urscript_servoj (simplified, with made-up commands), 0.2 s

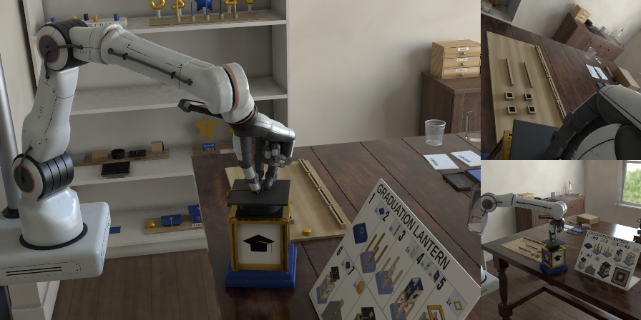R joints 39 18 85 11 95 -125, 569 -225 225, 2 3 -100, 65 76 3, 4, tips 21 53 176, 34 77 178, 9 80 177, -15 61 80, -31 60 72. Torso joints 531. Base. Camera 405 -1478 778, 9 93 -37, 99 -12 -4
servoj([0.6743, 0.3135, 1.4833, 0.1969, 1.6499, -2.1848])
rq_move(248)
set_thumb([0.021, 0.053, 0.176])
set_index([0.034, 0.077, 0.178])
set_middle([0.009, 0.080, 0.177])
set_ring([-0.015, 0.061, 0.080])
set_little([-0.031, 0.060, 0.072])
set_torso([0.531])
set_base([0.000, 0.000, 0.0000])

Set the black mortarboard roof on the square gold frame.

servoj([0.6768, 0.3141, 1.4861, 0.1965, 1.6515, -2.1879])
rq_move(255)
set_thumb([0.023, 0.069, 0.171])
set_index([0.032, 0.069, 0.174])
set_middle([0.008, 0.073, 0.174])
set_ring([-0.014, 0.060, 0.080])
set_base([0.000, 0.000, -0.0001])
